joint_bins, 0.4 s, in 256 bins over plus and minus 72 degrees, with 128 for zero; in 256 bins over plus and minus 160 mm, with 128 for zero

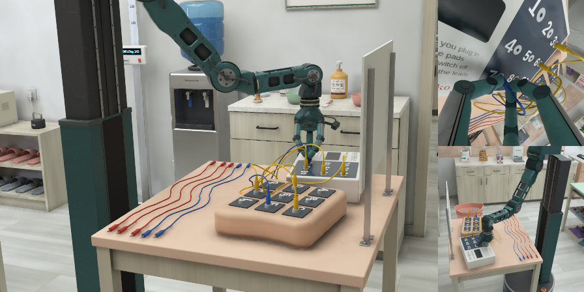R joints -33 32 63 -1 -95 111, 498 167 105, 14 -64 -76, 15 -74 65, 5, tips 0 -22 152, 4 2 152, -5 3 152. Torso joints 794. Base. Camera 912 -1449 552, -39 89 -24, 92 39 -4

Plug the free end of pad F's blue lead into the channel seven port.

128 128 127 128 128 128 0 128 114 133 142 136 138 114 135 137 128 128 128 128
